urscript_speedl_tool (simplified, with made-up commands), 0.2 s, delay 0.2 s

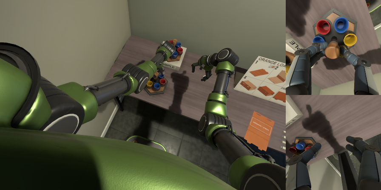R 359 754 466, 2 100 -1, 70 -2 -71, 63, tips 0 -40 145, 12 40 147, -12 39 147. L 95 849 526, 6 100 2, -88 6 -47, 27, tips 0 22 146, 12 -21 146, -12 -22 146. Base. Camera 1816, 0 92 39, 100 0 0

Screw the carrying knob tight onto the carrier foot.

right: speedl(in_tool([0.000, 0.000, 0.000, 0.00, 0.00, 0.00]), a=5)
right: rq_move(127)
right: set_thumb([0.000, 0.000, 0.000])
right: set_index([0.000, 0.000, 0.000])
right: set_middle([0.000, 0.000, 0.000])
left: speedl(in_tool([0.000, 0.000, 0.000, -0.01, 0.12, 1.97]), a=5)
left: rq_move(231)
left: set_thumb([0.000, 0.000, 0.000])
left: set_index([0.000, 0.000, 0.000])
left: set_middle([0.000, 0.000, 0.000])
set_base([0.000, 0.000, 0.00])
